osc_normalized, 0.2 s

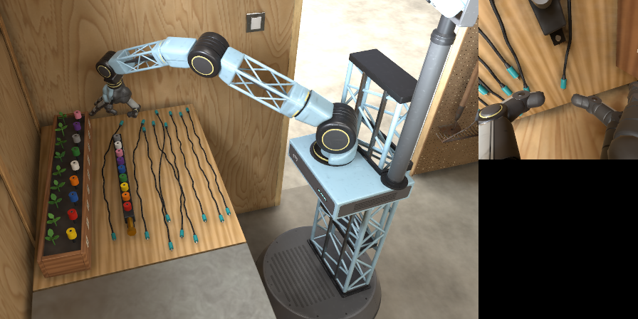R 718 -636 941, -5 -19 -98, 86 -50 5, 45, tips 0 -35 158, 30 124 157, 0 33 160, -30 125 157. Base. Camera 823 1014 2073, -28 -70 -66, -93 36 2

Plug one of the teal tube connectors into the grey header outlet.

[0.000, 0.000, 0.000, 0.000, 0.000, 0.000, 0.42, 0.000, 0.000, 0.000, 0.000, 0.006, -0.007, 0.000, 0.000, 0.000, 0.000, 0.000, 0.000, 0.000, 0.000, 0.000]
